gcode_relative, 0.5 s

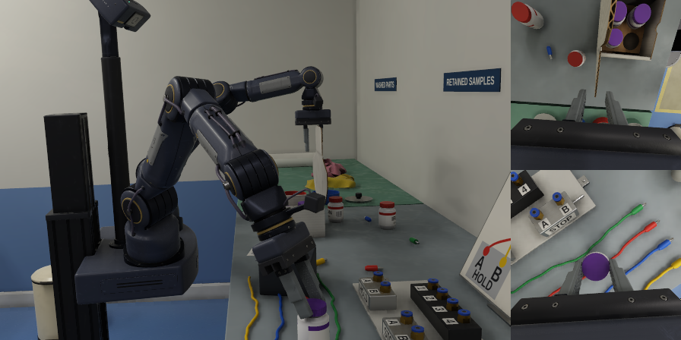R 332 -742 94, 34 -26 -90, -62 -79 -1, 41. L 573 118 238, -1 -7 -100, -99 14 0, 30. Base. Camera 142 -1490 429, 14 98 -15, 99 -15 -4

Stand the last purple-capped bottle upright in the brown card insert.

T1 G91 G1 X5.6 Y36.3 Z92.3 A-0.3 B0.3 C3.1 S37.1
T2 G91 G1 X-0.1 Y0.3 Z0.0
